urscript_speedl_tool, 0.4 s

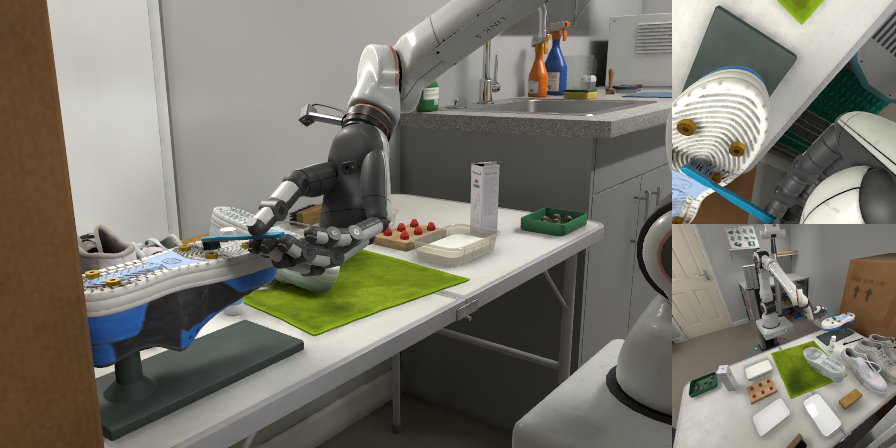R -84 189 704, -67 10 -74, 24 97 -9, 0, tips 20 55 176, 29 74 177, 6 76 178, -17 77 174, -39 74 155. Base. Camera 1072, -1 24 97, 100 3 0

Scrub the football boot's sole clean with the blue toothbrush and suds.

speedl(in_tool([0.038, -0.032, -0.003, 0.00, -0.01, 0.22]), a=5)
rq_move(255)
set_thumb([0.000, 0.000, 0.000])
set_index([-0.001, 0.002, 0.003])
set_middle([0.000, -0.005, -0.002])
set_ring([0.000, 0.000, 0.000])
set_little([0.000, 0.000, 0.000])
set_base([0.000, 0.000, 0.000])
